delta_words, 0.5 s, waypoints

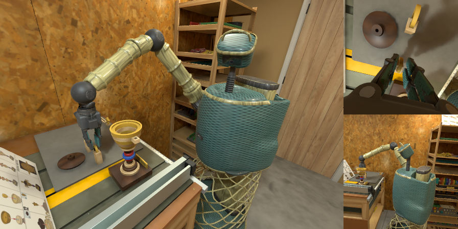R -333 415 578, 0 100 0, 71 0 71, 23. Base. Camera 1401, 2 41 91, 100 -4 0

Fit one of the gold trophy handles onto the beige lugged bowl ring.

R down 14 tipaway 0 B500500500
